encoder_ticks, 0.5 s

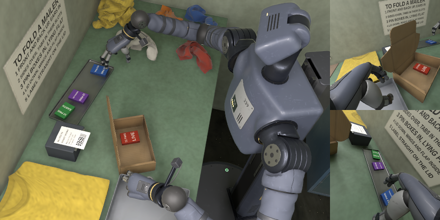R joints 1 53 15 107 61 -76 -5, 483 -443 114, 0 1 -100, 98 20 0, 82, tips 15 -2 125, 24 95 126, 7 95 125, -10 40 66, -21 40 59. L joints 24 51 -35 125 57 -53 35, 459 111 121, -5 -48 -88, -92 37 -14, 35, tips 15 -22 124, 24 -72 125, 7 -72 126, -10 -40 66, -21 -40 59. Torso joints 690. Base. Camera 547 645 1246, -16 -58 -80, -98 17 7
2064,2655,2214,3266,2740,1181,1988,82,15,-2,125,24,95,126,7,95,125,-10,40,66,-21,40,59,2317,2628,1651,3466,2702,1444,2450,35,15,-22,124,24,-72,125,7,-72,126,-10,-40,66,-21,-40,59,690,0,0,2048

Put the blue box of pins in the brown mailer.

2176,2634,2133,3166,2576,1189,2160,82,15,-1,125,24,95,126,7,95,125,-10,41,65,-21,40,59,2317,2628,1651,3465,2703,1444,2450,36,15,-22,124,23,-72,126,6,-73,126,-10,-40,66,-21,-40,59,690,0,0,2048
